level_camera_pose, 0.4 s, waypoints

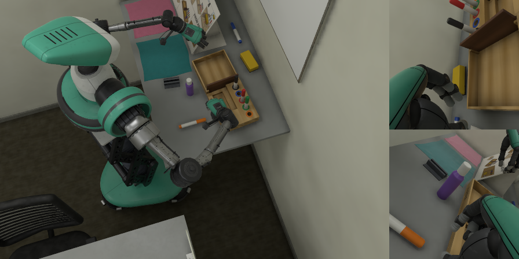R 8 1668 815, -12 98 14, -41 -17 90, 19, tips 15 23 124, 15 71 125, 7 43 74, -10 40 66, -22 39 59. L -37 1610 1166, 35 89 28, -80 12 59, 27, tips 15 -26 124, 24 -68 126, 6 -67 125, -10 -40 66, -21 -39 60. Base. Camera 1761, -4 92 40, 100 4 0
R502917454488598514459483590019t500500500i500500500m500500500r500500500l500500500 L491902542535589528420512559027t500500500i500500500m500500500r500500500l500500500 B500500500

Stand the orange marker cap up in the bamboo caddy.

R489926452463592489470500595019t499500500l500500499 L491902542535589528420512559026l500501499
